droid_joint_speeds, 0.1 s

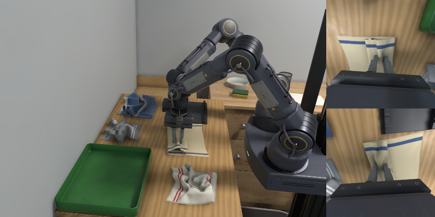R joints -13 48 12 89 -34 57 -47, 496 -49 35, -1 0 -100, -100 0 1, 18. L joints -18 42 2 96 -27 51 -53, 473 74 35, 0 0 -100, 100 -1 0, 18. Torso joints 485. Base. Camera 418 1105 706, 10 -88 -46, -99 -13 2

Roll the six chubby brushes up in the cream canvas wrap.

[0.00, -0.02, 0.01, -0.03, 0.01, 0.04, -0.02, 0.86, -0.01, -0.03, -0.01, -0.02, 0.00, 0.02, 0.02, 0.86, 0.000, 0.000, 0.000, 0.00]
